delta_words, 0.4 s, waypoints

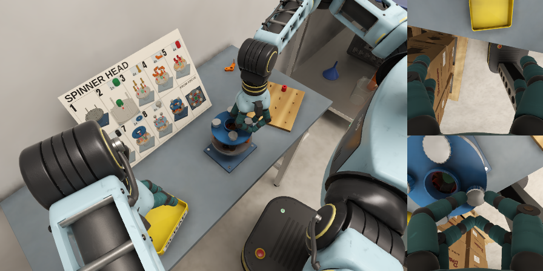R 103 576 427, 2 100 -8, 98 -1 18, 19, tips 18 -17 130, 19 18 131, -19 6 126, -19 -6 126. L -127 423 109, 0 100 0, 57 0 82, 112, tips 19 66 131, 19 -66 131, -19 -66 131, -19 66 131. Base. Camera 739, -4 82 56, 100 5 0

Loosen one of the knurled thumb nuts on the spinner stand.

R left 12 up 4 away 11 cw 60 open 7t500497500i500503500m500502500r500498500 L right 0 tipaway 0 B500500500
